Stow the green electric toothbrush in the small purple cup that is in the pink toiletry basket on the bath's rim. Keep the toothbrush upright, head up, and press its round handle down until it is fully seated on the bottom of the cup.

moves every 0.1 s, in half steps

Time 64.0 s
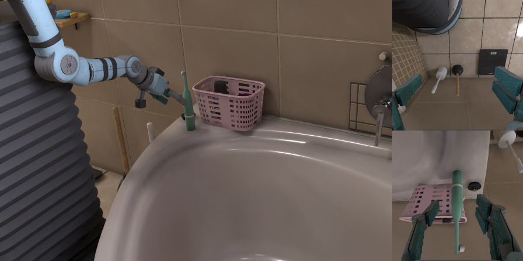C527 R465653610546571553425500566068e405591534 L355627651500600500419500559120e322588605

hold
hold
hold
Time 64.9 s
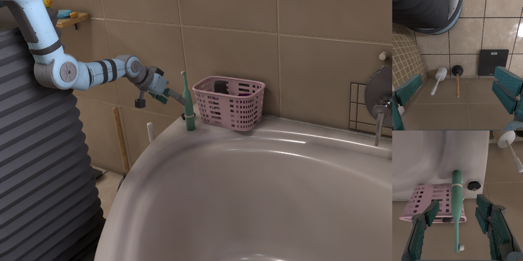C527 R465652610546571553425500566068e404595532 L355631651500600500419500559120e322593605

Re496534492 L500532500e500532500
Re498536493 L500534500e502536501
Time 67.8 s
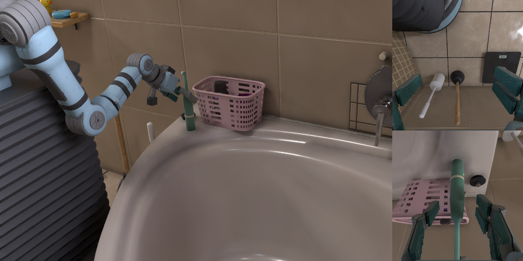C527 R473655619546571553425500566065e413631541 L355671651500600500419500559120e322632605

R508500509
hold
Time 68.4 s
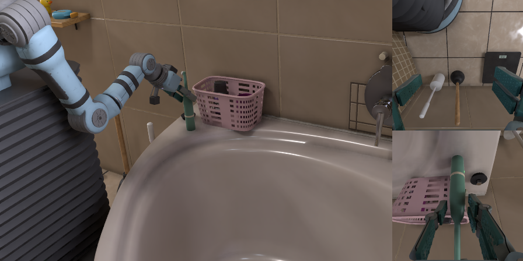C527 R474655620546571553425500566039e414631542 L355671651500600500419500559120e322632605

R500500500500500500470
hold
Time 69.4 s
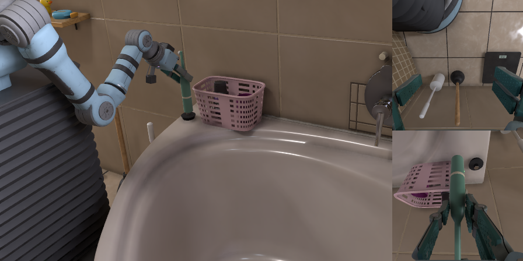C527 R474635620546571553425500566028e418628547 L355671651500600500419500559120e322632605

R503394502
R502406501
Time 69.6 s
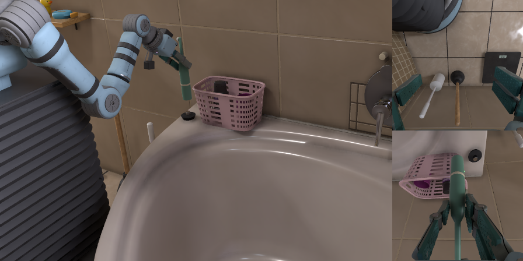C527 R474624620546571553425500566028e422625551 L355671651500600500419500559120e322632605

R502422501
R500458503
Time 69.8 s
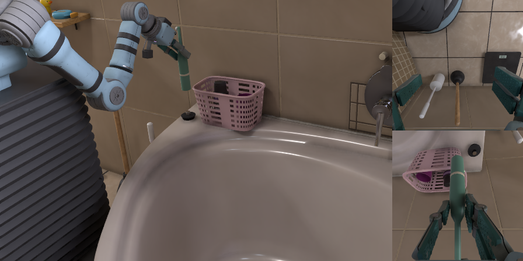C527 R474619620546571553425500566028e425622555 L355671651500600500419500559120e322632605

R500484503
hold
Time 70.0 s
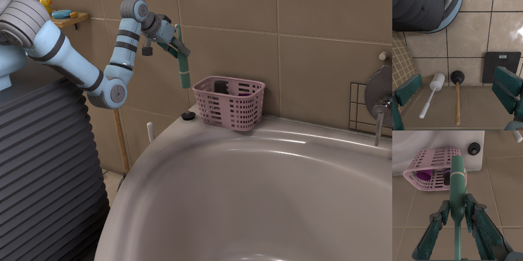C527 R474617620546571553425500566028e426621556 L355671651500600500419500559120e322632605

R500498500
R504498498
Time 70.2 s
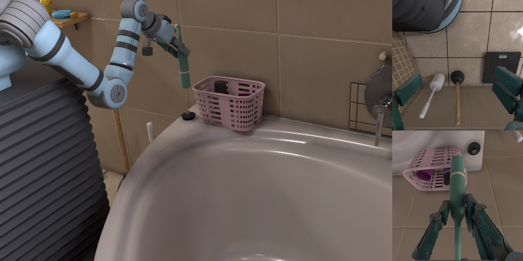C527 R475617620546571553425500566028e426621556 L355671651500600500419500559120e322632605

R528498499
R558498500
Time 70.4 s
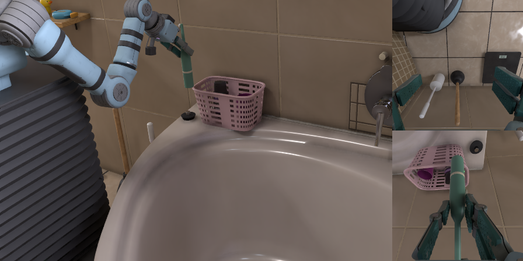C527 R479617620546571553424500566028e428620555 L355671651500600500419500559120e322632605

R585498498
R601498494501500498500
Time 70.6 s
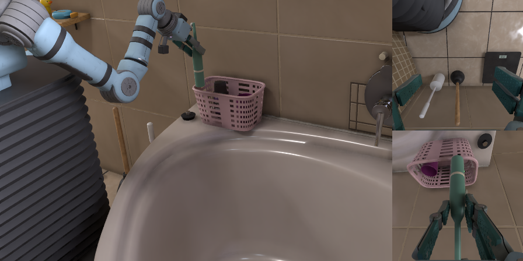C527 R486617620545572553424500565028e435616553 L355671651500600500419500559120e322632605

R605498495
R608496495
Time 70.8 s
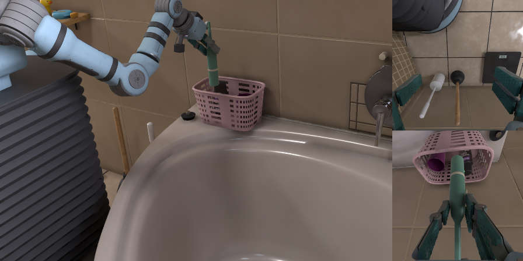C527 R497617620545572553424499565028e442611551 L355671651500600500419500559120e322632605

R606498494
R602506493
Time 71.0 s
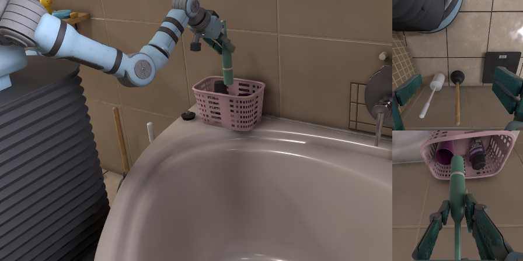C527 R512618620545572553424499565028e448606551 L355671651500600500419500559120e322632605

R578530494
R551558496
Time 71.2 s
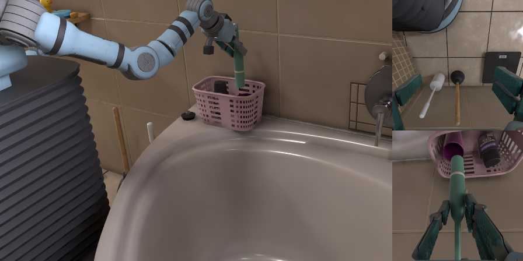C527 R519622620545571554424499565028e451601552 L355671651500600500419500559120e322632605

R522574497
R507582498
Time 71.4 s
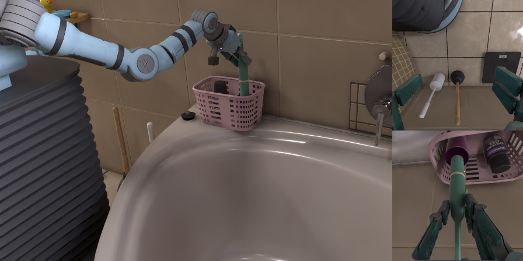C527 R521631620546571554424499565028e450602551 L355671651500600500419500559120e322632605

R500582497
R498582499
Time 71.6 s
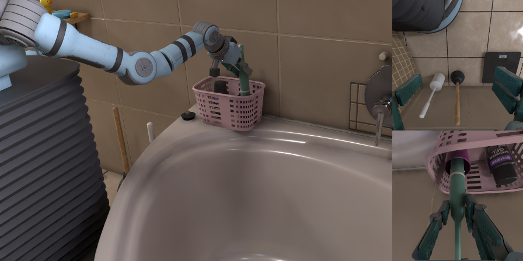C527 R521640620546571554424500565028e449604551 L355671651500600500419500559120e322632605

R498574499
R498558499
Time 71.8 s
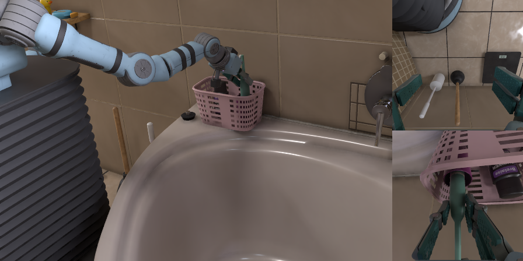C527 R521648620546571554424500565028e448605552 L355671651500600500419500559120e322632605

R498540499
R498526499
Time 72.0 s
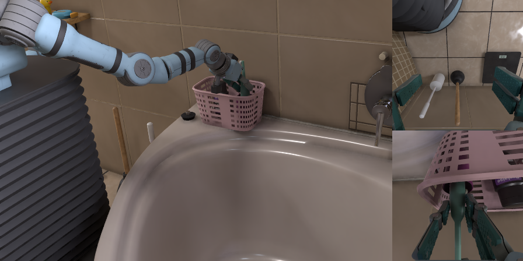C527 R521652620546571553424500565028e447605552 L355671651500600500419500559120e322632605

R498518499
R498512499
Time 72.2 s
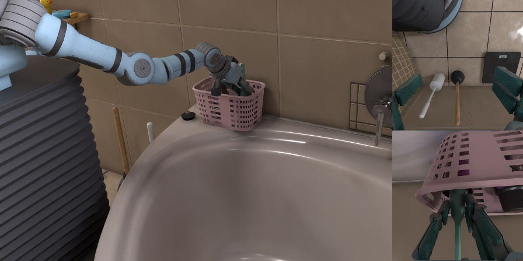C527 R521653620546571554424500566028e447605553 L355671651500600500419500559120e322632605

R498506499
hold
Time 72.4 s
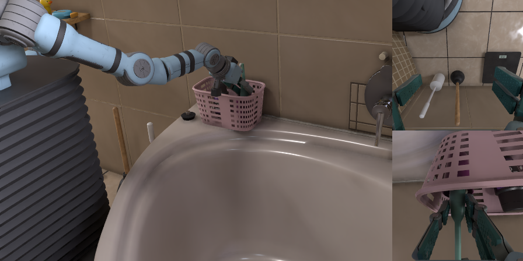C527 R521653620547570554425500566028e447605553 L355670651500600500419500559120e322632605

R500506500
hold
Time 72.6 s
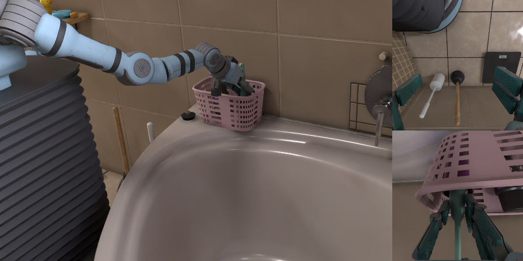C527 R521653620546570554425500566028e447605553 L355671651500600500419500559120e322632605

hold
R498506499500500500516
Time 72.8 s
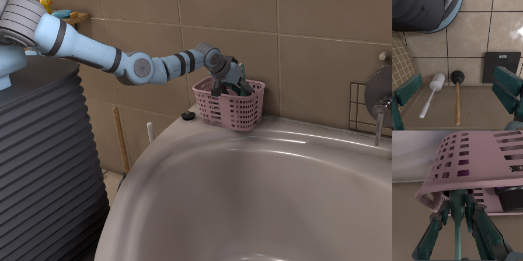C527 R521653620546570554424500566028e447605553 L355671651500600500419500559120e322632605

hold
R500506500
